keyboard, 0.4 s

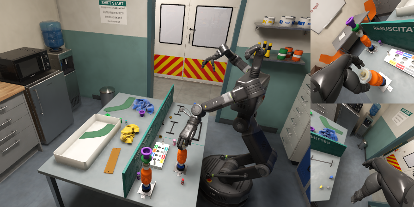R 500 616 1714, 0 100 0, -77 -1 64, 96, tips 15 -12 123, 21 106 124, 4 106 125, -13 107 122, -28 104 102. L 191 801 897, 0 100 1, 64 -1 77, 55, tips 15 -12 124, 24 -82 125, 6 -81 125, -10 -41 65, -21 -39 59. Base. Camera 1009, 1 50 86, 100 -3 0

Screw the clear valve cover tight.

R> a1 f1 w1 L> a1 w1 q47 x1
